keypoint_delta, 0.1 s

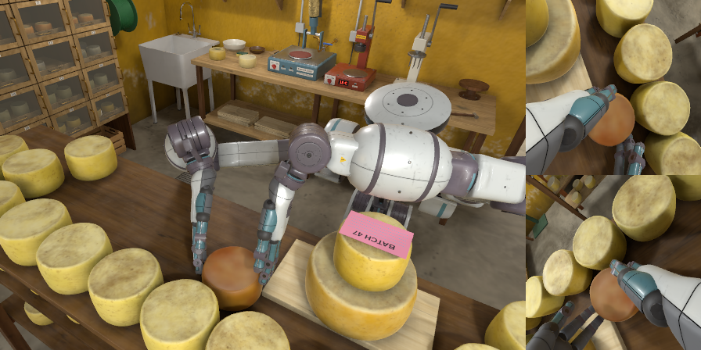R -28 565 565, 86 36 -37, -50 77 -41, 40, tips 72 128 92, 36 183 112, 4 194 120. L -52 541 539, -88 46 10, -41 -85 34, 39, tips 72 -128 92, 38 -181 115, 6 -194 120. Camera 694, 2 58 81, 100 -4 0

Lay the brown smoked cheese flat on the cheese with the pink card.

R507487498496504501514481511t500500500i501489513m503490512 L496488502504503501488478511t500500500i500510511m502511512
